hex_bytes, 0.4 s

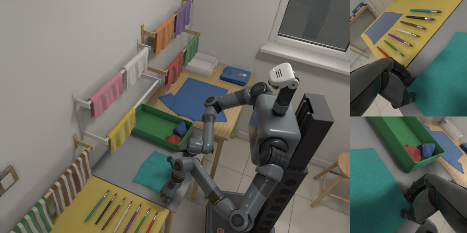R 146 1318 1022, -5 97 -24, 2 24 97, 26, tips 17 26 124, 25 68 125, 6 68 125, -14 68 121. L 56 1315 814, 13 97 21, 64 -25 73, 25, tips 17 -26 123, 25 -68 124, 6 -68 124, -14 -68 121. Base. Camera 1346, 5 68 73, 100 -7 0

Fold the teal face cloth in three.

7F17E37396B974D653A148007DB7FF8028297FF8008267FF7FE82A8007FA82A7469447589A0A268008278058077DC8008007DB8007F97DA800800800800
